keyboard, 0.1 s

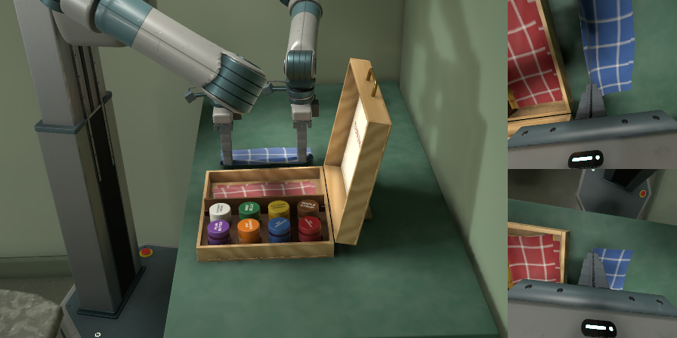R -118 915 1541, 0 100 0, 1 0 100, 2. L 78 915 1537, 0 100 1, 1 -1 100, 2. Base. Camera 1751, -3 52 85, 100 5 0

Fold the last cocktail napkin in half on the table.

R> f3 s3 x1 L> f4 s4 x1
